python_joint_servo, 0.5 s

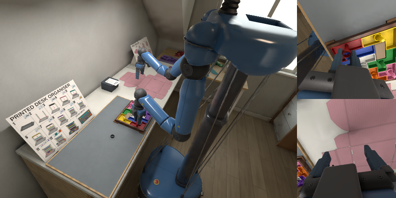R joints 16 23 86 0 -110 -16, 551 -352 139, 0 0 -100, 0 -100 0, 94. L joints -20 -13 121 0 -108 80, 332 125 85, 0 0 -100, 86 -50 0, 24. Torso joints 745. Base. Camera 51 830 869, 24 -75 -61, -91 -39 12
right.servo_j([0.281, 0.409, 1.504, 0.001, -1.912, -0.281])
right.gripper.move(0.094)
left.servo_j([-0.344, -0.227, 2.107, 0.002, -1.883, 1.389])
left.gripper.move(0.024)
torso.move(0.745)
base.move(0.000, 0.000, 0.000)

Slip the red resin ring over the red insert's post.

left.servo_j([-0.347, -0.232, 2.080, -0.001, -1.851, 1.394])
left.gripper.move(0.000)
